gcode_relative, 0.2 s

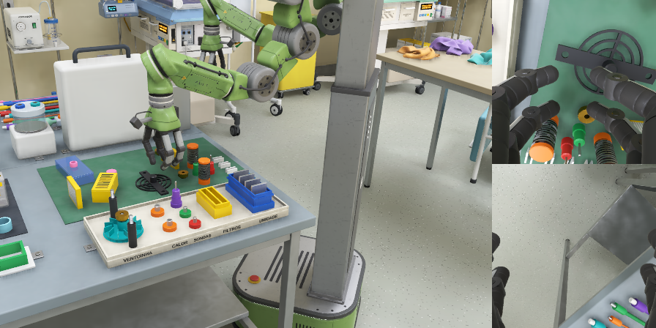R 443 -194 117, 0 0 -100, 1 100 0, 126, tips 18 -74 147, 18 74 147, -18 74 147, -18 -74 147. L 289 507 84, -1 1 -100, 90 -43 -1, 27, tips 19 21 146, 18 -22 147, -18 -21 147, -18 21 146. Base. Camera -283 1585 650, 28 -86 -43, -95 -32 3

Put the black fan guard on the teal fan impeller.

T2 G91 G1 X21.1 Y-20.7 Z-22.3 A-0.2 B-0.1 C-8.7 S27.0
